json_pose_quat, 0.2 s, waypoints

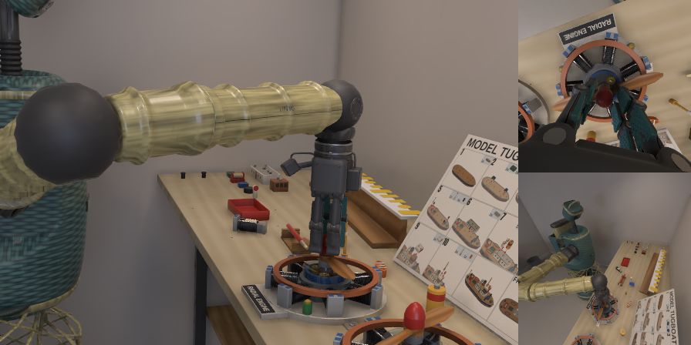R 625 -429 109, 0 1 -100, 48 88 1, 37. Camera 287 -1454 457, 20 96 -21, 98 -20 4
{"arm": {"position": [0.625, -0.429, 0.109], "rotation": [0.000, 0.248, 0.969, 0.006], "gripper": 0.037}}

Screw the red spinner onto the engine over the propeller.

{"arm": {"position": [0.626, -0.429, 0.110], "rotation": [0.000, -0.167, 0.986, 0.004]}}
